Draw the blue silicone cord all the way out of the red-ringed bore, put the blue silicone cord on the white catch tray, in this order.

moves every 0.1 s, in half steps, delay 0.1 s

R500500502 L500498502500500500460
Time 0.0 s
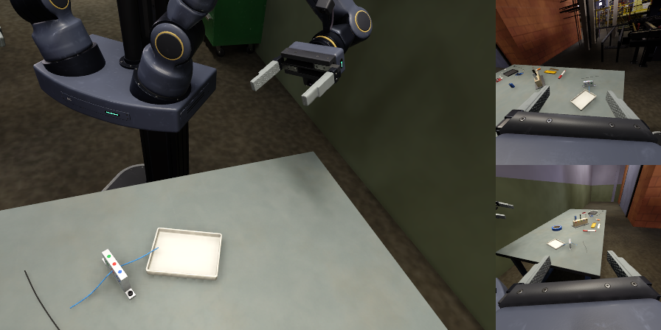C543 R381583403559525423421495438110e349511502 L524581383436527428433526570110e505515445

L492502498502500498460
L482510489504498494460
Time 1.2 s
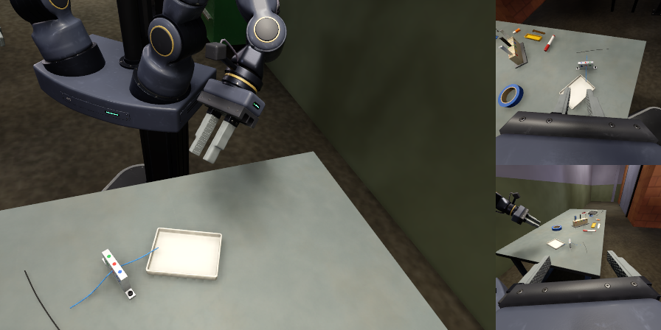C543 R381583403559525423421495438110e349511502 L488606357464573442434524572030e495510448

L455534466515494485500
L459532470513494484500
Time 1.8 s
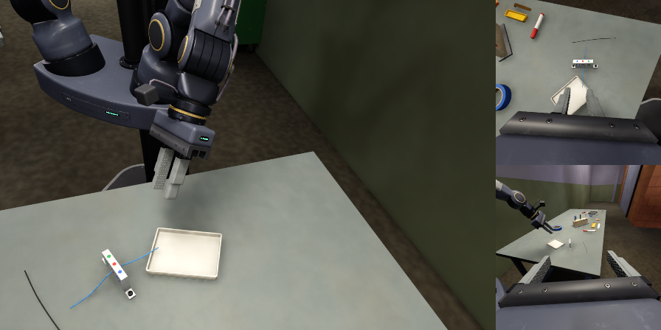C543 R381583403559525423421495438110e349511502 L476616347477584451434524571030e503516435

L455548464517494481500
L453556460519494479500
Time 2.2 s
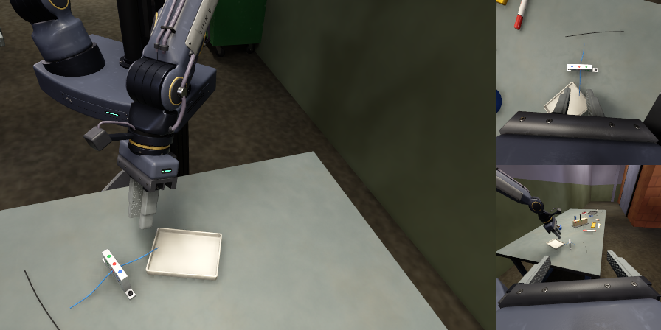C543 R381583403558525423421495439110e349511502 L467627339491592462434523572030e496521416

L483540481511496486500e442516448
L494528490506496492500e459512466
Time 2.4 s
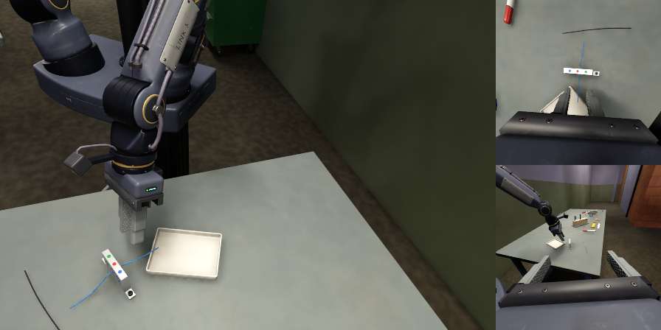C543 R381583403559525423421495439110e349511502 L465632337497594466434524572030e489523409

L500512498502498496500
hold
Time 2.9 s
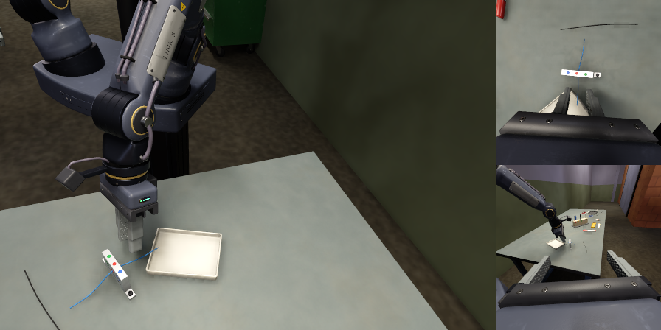C543 R381583403559525423421495438110e349511502 L465634336499594467434524571030e486524408

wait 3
L500510498
L500526494e481512481
L500538488e473518471
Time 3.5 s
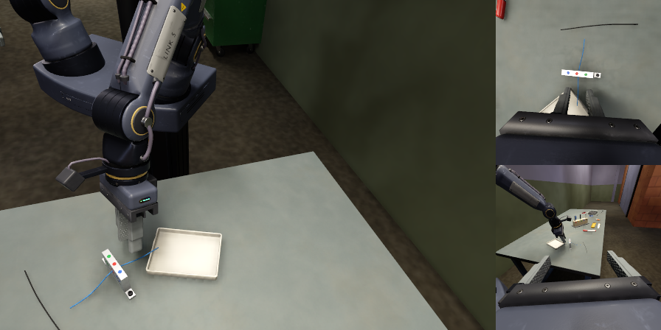C543 R381583403559525423421495438110e349511502 L465635336499594467434524571030e485525406

L499538486500502502500e473520471
L500534490e479518473
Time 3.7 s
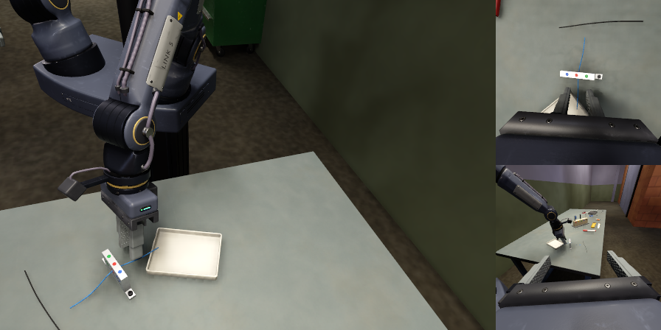C543 R381583403559525423421495438110e349512502 L464640334499595467434524572030e482527403

L500524494500500500500
L500512498
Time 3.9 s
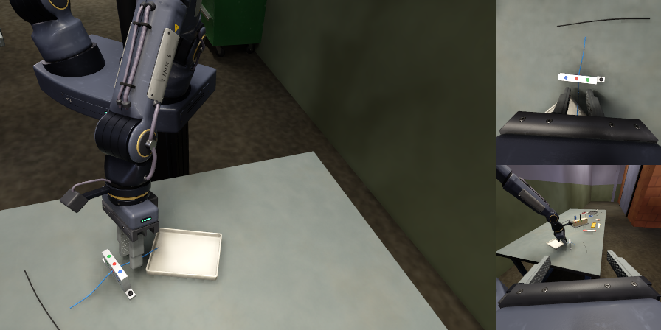C543 R381583403559525423421495438110e349511502 L465643333498595468435523572030e481529400

R500500502
hold
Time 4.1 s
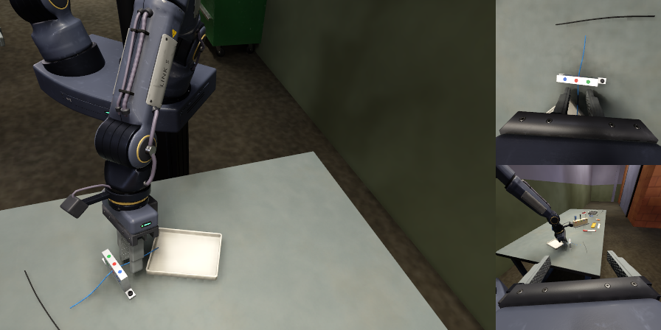C543 R381583403559525423421495438110e349511502 L464645332498595468434523572030e480529400

hold
L500498502500500500470
hold
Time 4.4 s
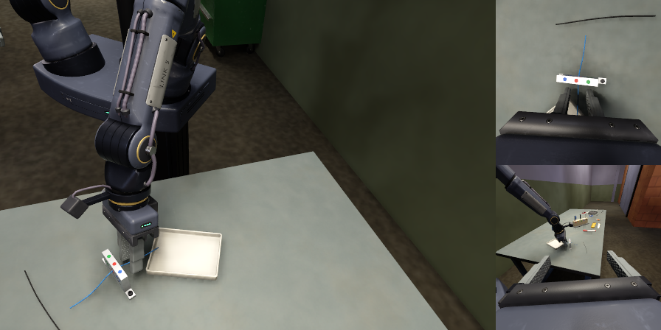C543 R381583403559525423421495438110e349511502 L465644333498595468434523572030e480529400

hold
hold
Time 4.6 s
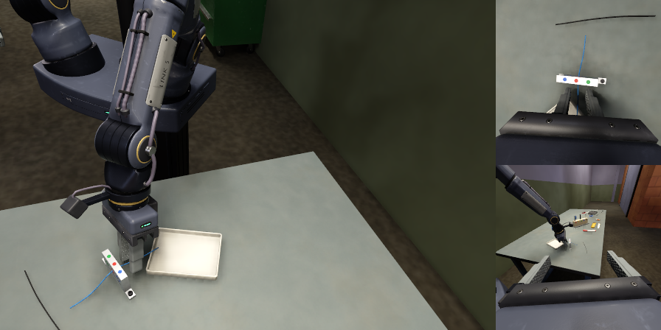C543 R381583403559525423421495438110e349511502 L464644333498595468434523572013e480529400

hold
hold
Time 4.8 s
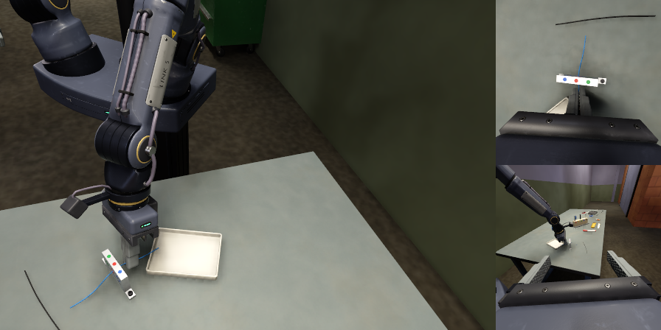C543 R381583403559525423421495438110e349511502 L464644333498595468434523572000e480529400

L502496502
L504490504
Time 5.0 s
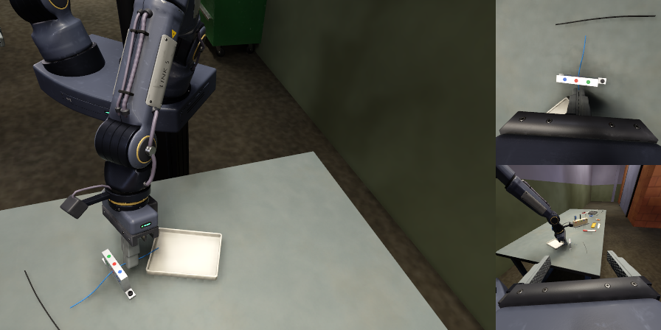C543 R381583403559525423421495438110e349511502 L465644333498595468434523572000e480529400

L508484508e502490512
L517480517e503484520
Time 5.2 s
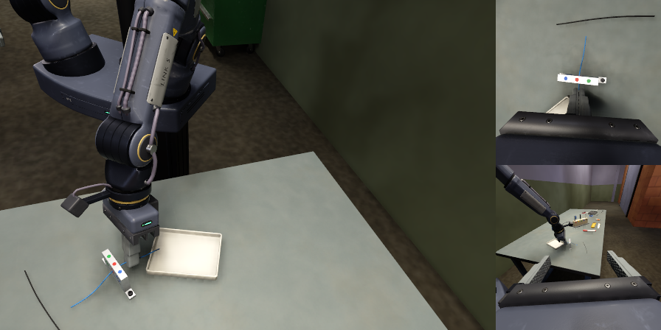C543 R381583403559525423421495438110e349511502 L466642333498595468434523572000e481528401

L527478525e511480526
L537480533
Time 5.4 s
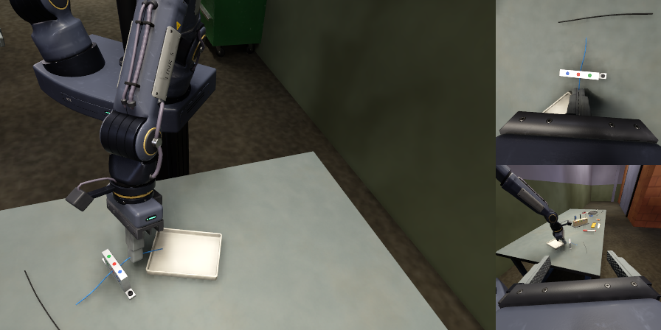C543 R381583403559525423421495438110e349512502 L468641335498595468434523572000e482526404

L543484540
L546488544
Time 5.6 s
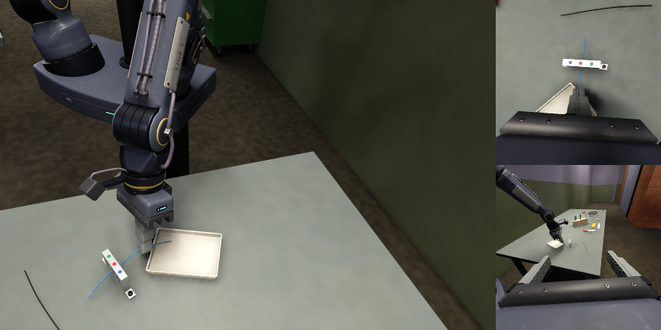C543 R381583403559525423421495438110e349511502 L474639341498595468434523572000e484524408

L548488546500500498500
L552486548
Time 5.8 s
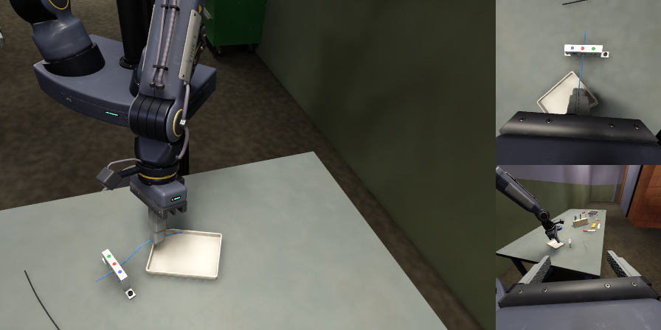C543 R381583403559525423421495438110e349511502 L477638344499595467434524572000e487522412

L554478550500500496500
L550460542
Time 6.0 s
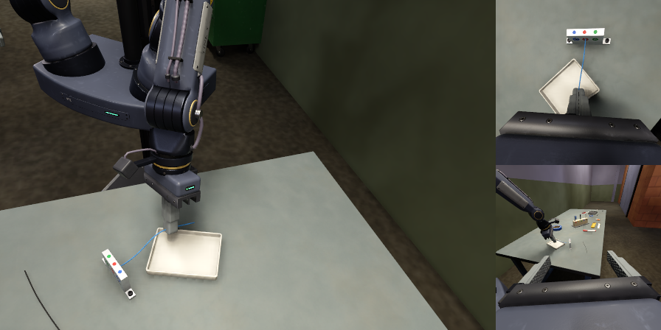C543 R381583403559525423421495438110e349511502 L483636349500595467435525572000e490519417

L541444532502498496500
L525440519
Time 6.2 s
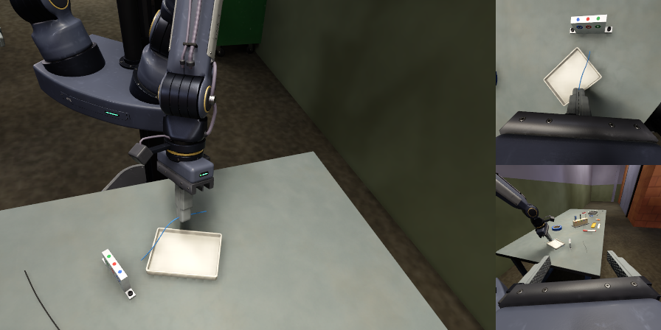C543 R381583403559525423421495438110e349511502 L489629353501595468435525571000e493517424

L510444508500500496500
L502456502
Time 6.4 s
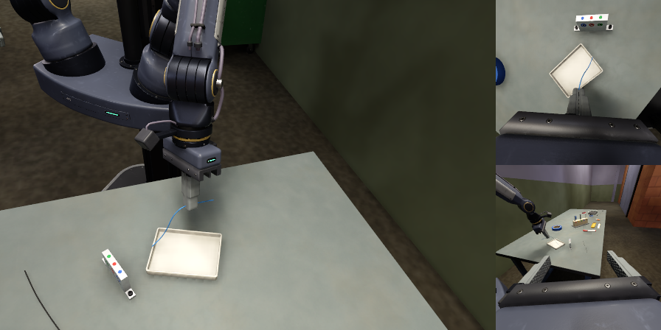C543 R381583403559525423421495438110e349511502 L489624353502595468435526571000e494515429

L500472502
L500486502
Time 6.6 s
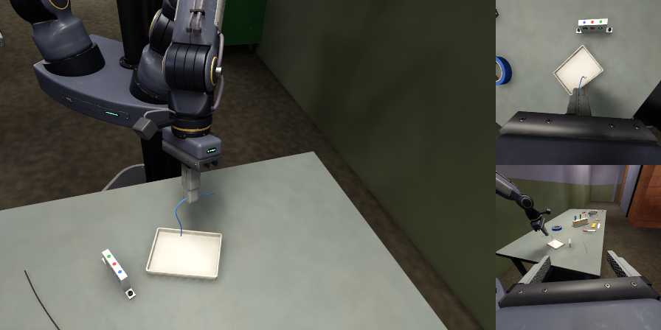C543 R381583403559525423421495438110e349511502 L489621353503595468435526572000e494514431

hold
hold
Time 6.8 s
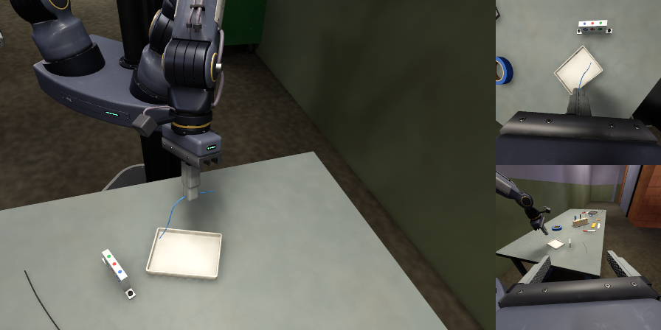C543 R381583403559525423421495438110e349511502 L489621353503595468435526572000e494514431

hold
hold
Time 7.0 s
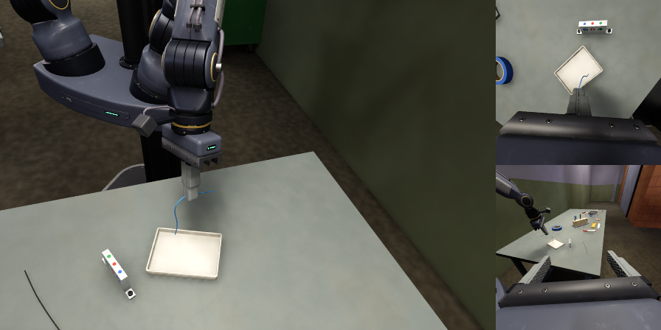C543 R381583403559525423421495438110e349511502 L489621353503595468435526572000e494514431

hold
hold
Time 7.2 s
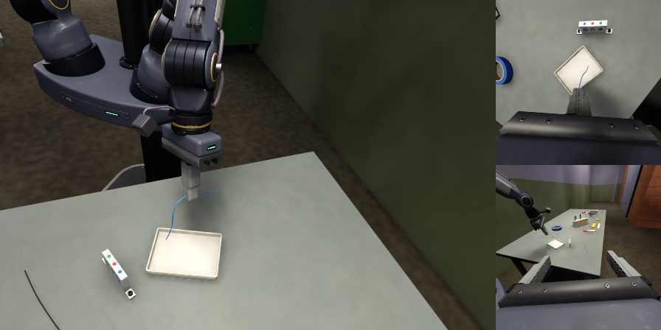C543 R381583403559525423421495438110e349511502 L489621353503595468435526572000e494514431

hold
hold
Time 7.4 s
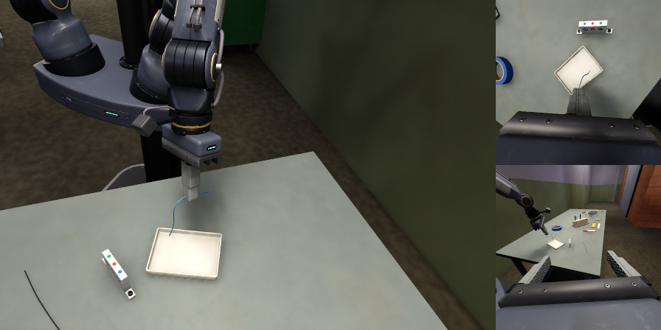C543 R381583403559525423421495438110e349511502 L489621353503595468435526572000e494514431

hold
hold
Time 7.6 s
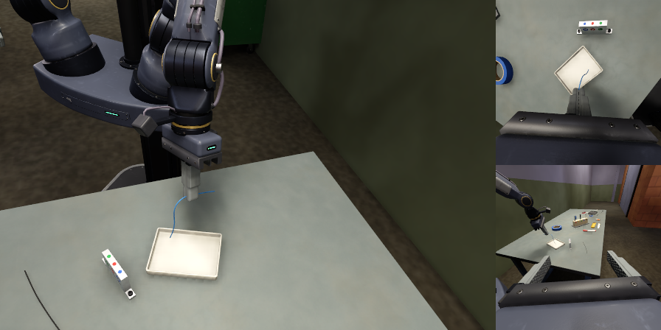C543 R381583403559525423421495438110e349511502 L489621353503595468435526572000e494514431

hold
hold
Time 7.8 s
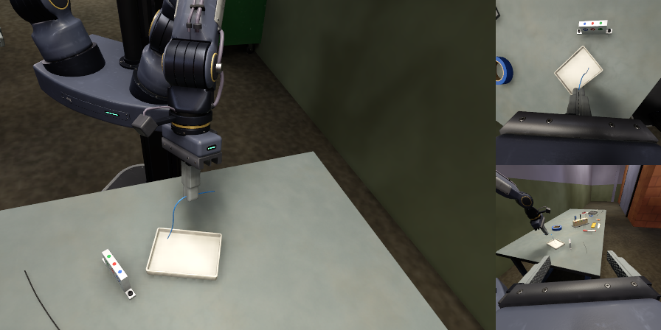C543 R381583403559525423421495438110e349511502 L489621353503595468435526572000e494514431

hold
hold
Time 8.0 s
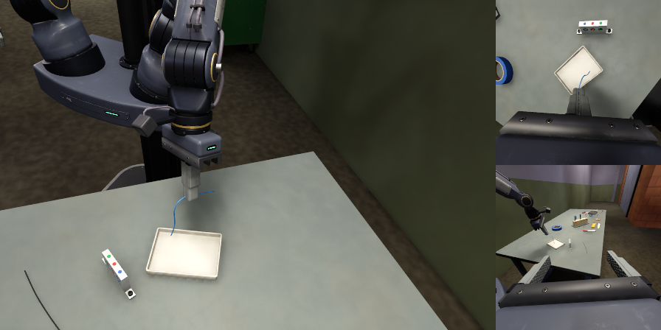C543 R381583403559525423421495438110e349511502 L489621353503595468435526572000e494514431

hold
hold
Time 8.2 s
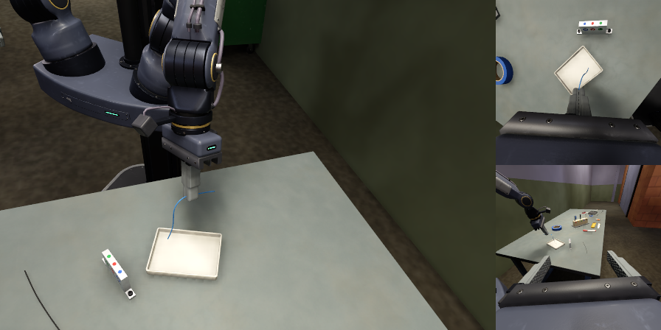C543 R381583403559525423421495438110e349511502 L489621353503595468435526572000e494514431

hold
hold
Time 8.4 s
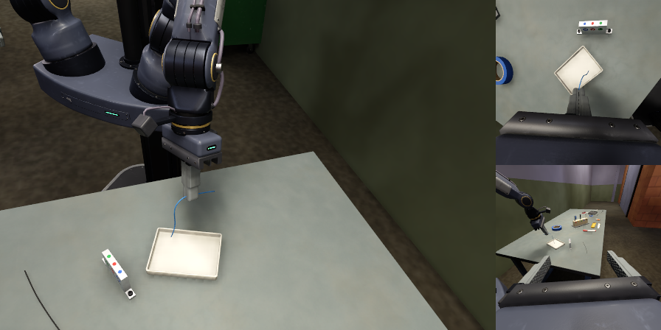C543 R381583403559525423421495438110e349511502 L489621353503595468435526572000e494514431

hold
hold
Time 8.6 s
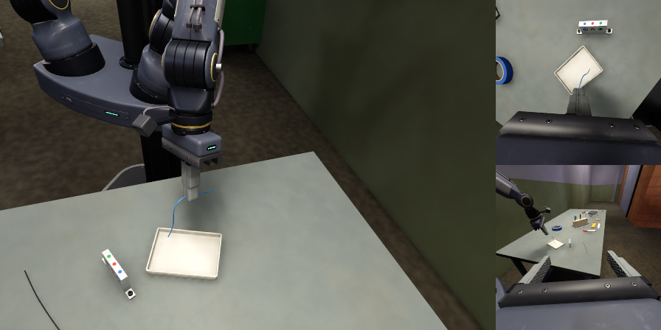C543 R381583403559525423421495438110e349511502 L489621353503595468435526572000e494514431

hold
hold
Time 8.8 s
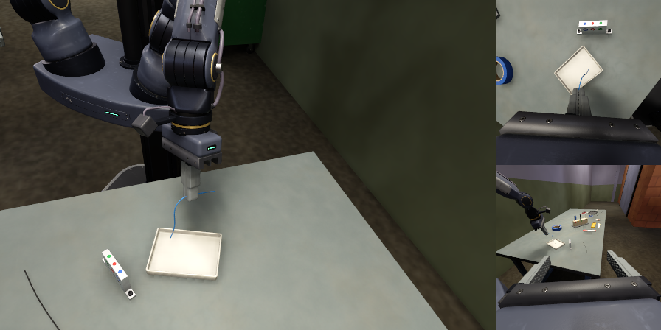C543 R381583403559525423421495438110e349511502 L489621353503595468435526572000e494514431

hold
hold
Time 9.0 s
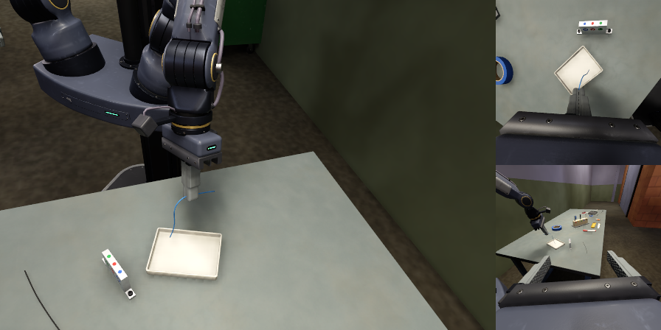C543 R381583403559525423421495438110e349511502 L489621353503595468435526572000e494514431

hold
L502514506
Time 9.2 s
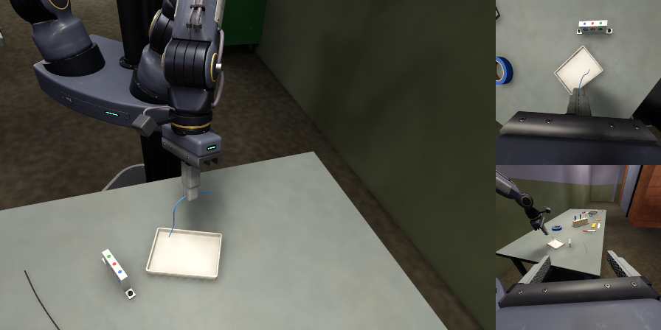C543 R381583403559525423421495438110e349511502 L489621353503595468435526571000e494514431

L502532508
L498544494500498498500
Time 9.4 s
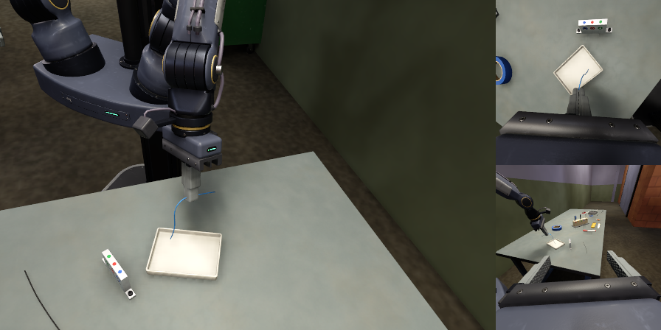C543 R381583403559525423421495438110e349511502 L489624354503595468435526571000e494514429

L493546474
L489544460500500498500
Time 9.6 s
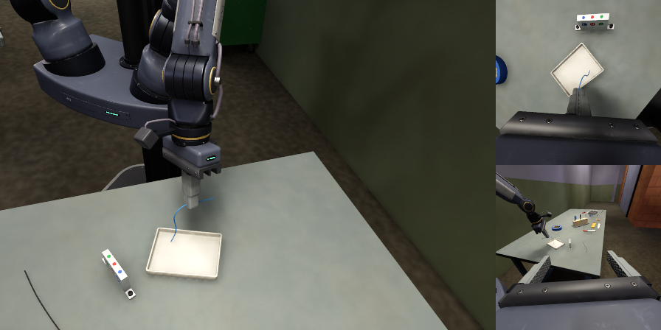C543 R381583403559525423421495438110e349511502 L488630350504595468435526571000e492516423

L492542456
L494540454
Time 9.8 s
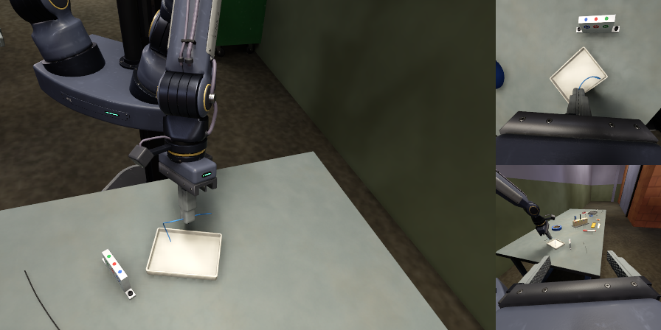C543 R381583402559525423421495438110e349511502 L487635345504595468435526571000e490519417

L494540456e494534444
L497540462e496534450
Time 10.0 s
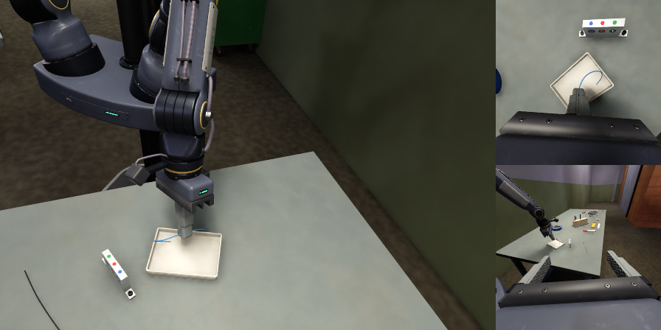C543 R381583403559525423421495438110e349511502 L487639340504595468435526571000e489523411

L501540470500500498500e496530456
L505530484e495522470
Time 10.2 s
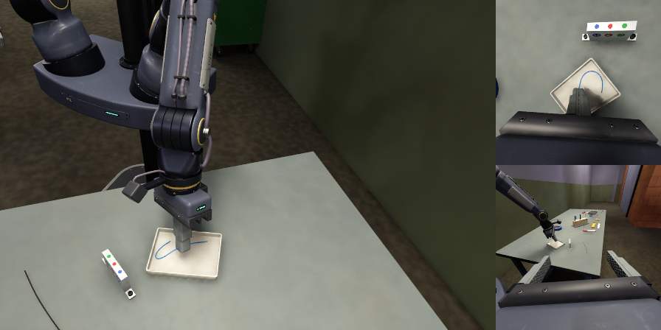C543 R381583403559525423421495438110e349511502 L487643338504595469435527571000e489526406

L506522494
L506510500
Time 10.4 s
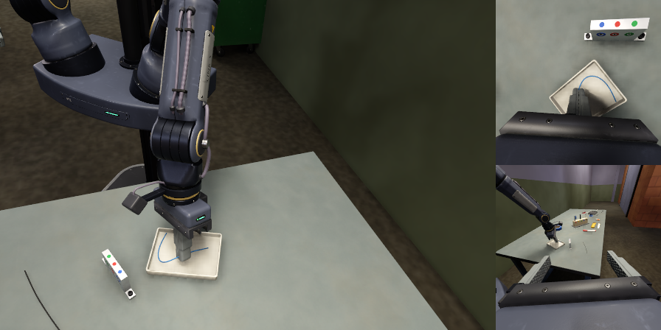C543 R381583403559525423421495438110e349511502 L488646337505595469435527571000e489528404

hold
L500498502
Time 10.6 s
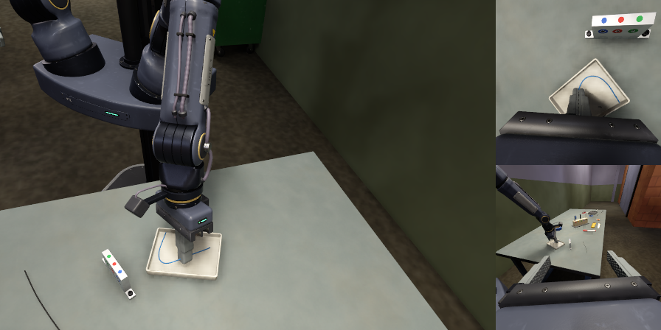C543 R381583403559525423421495438110e349511502 L488646337505595469435527571000e489528403

hold
L500498502500500500516
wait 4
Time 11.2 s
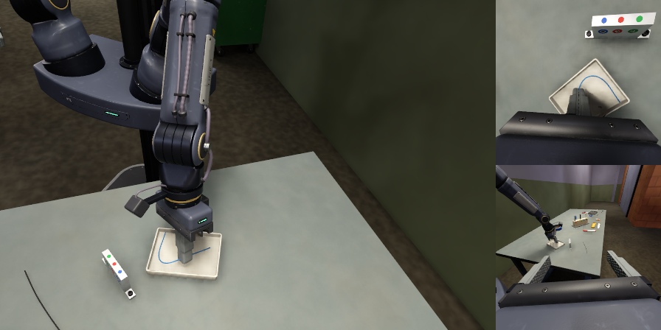C543 R381583403559525423421495438110e349511502 L488646337505595469435527571006e489528403

hold
hold
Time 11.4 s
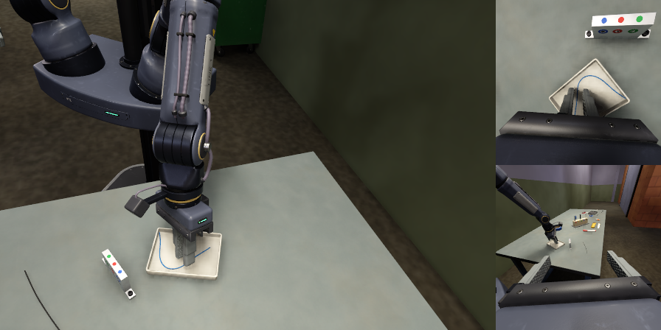C543 R381583403559525423421495438110e349511502 L488646337505595469435527571016e489528403

hold
L500496502
L500484502
L500468504
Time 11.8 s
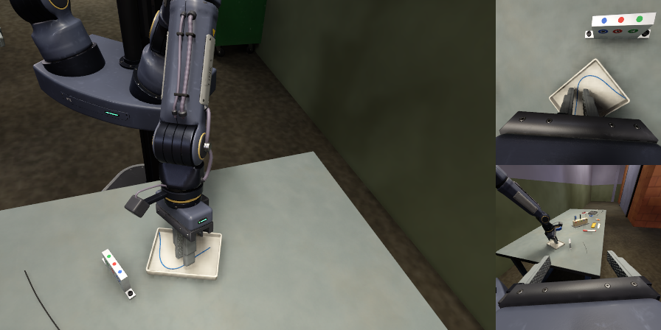C543 R381583403559525423421495438110e349511502 L488645337505595469435527571016e489528404

L502446508
L504430512
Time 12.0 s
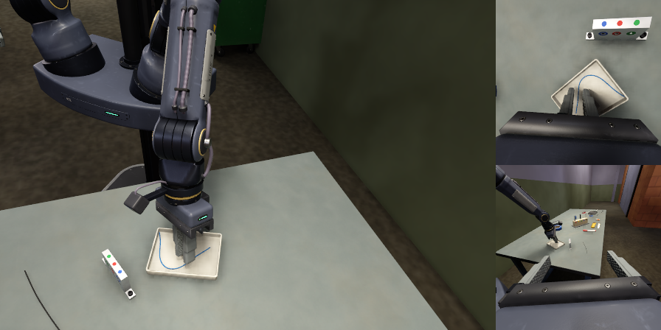C543 R381583402559525423421495438110e349511502 L488640337505595469435527571016e489525407

L507420518
L509420522
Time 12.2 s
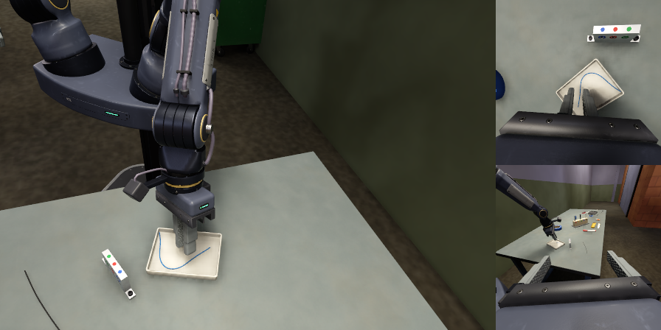C543 R381583403559525423421495438110e349511502 L489633338505595468435527571016e491521414

L511430524
L509442522
